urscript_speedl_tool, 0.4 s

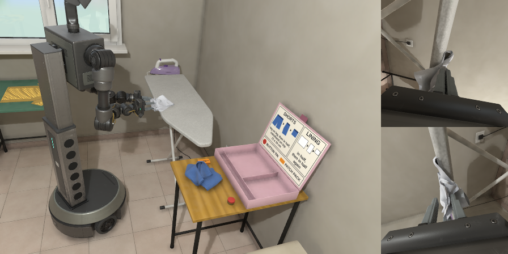R -194 961 1795, 81 8 58, -8 100 -3, 30. L -220 951 1879, 97 8 23, 8 -100 3, 2. Base. Camera 1049, 5 53 85, 100 -9 0

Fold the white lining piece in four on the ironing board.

speedl(in_tool([0.001, 0.009, 0.001, 0.00, 0.00, 0.00]), a=5) # right
rq_move(255) # right
speedl(in_tool([0.000, 0.000, 0.000, 0.00, 0.00, 0.00]), a=5) # left
rq_move(255) # left
set_base([0.000, 0.000, 0.000])
